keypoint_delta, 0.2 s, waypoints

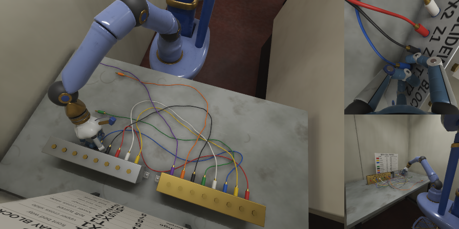R -268 629 101, 16 87 -46, -38 -37 -84, 27, tips 0 28 102, 15 8 140, -16 8 140. Base. Camera 676, 2 94 35, 100 -2 0

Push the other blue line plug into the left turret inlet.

R503487528503504508496497492t500500500i505504506m494504506 B500500500
